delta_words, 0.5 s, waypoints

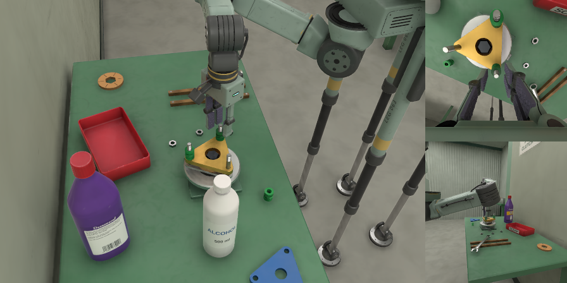R 32 684 693, 0 100 0, -65 0 76, 33. Base. Camera 816, 1 73 68, 100 -2 0

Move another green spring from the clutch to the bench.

R down 20 tipaway 0 B500500500
